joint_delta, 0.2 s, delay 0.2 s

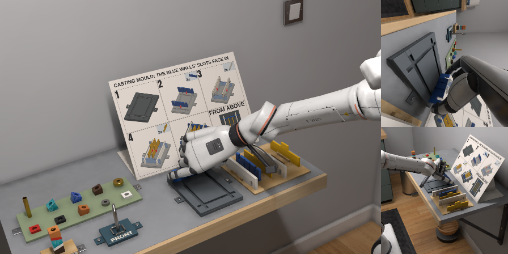R joints -17 -8 125 65 27 -157, 603 222 45, 77 -1 -64, 1 100 -1, 75, tips 21 2 177, 22 134 179, 9 62 93, -14 57 84, -30 56 78. Torso joints 311. Camera -462 752 803, 79 -40 -47, -48 -87 -8

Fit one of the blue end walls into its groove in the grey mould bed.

R500502502510498490485t500512501i500489502m500500501r500500500l501500500
